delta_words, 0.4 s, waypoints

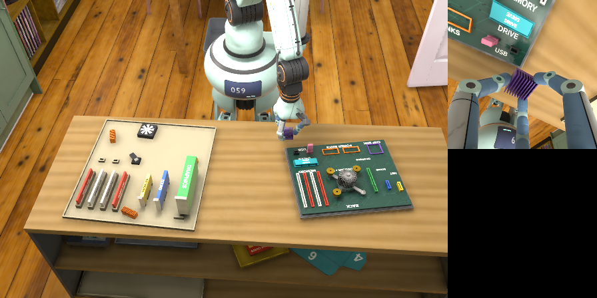R 164 1075 1051, -1 100 0, -100 -1 0, 41, tips 0 -28 146, 24 14 147, -26 15 146. Base. Camera 1176, -3 74 67, 100 4 0

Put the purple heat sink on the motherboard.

R right 151 up 4 near 10 ccw 2 close 15t500504499i493497498m507497498
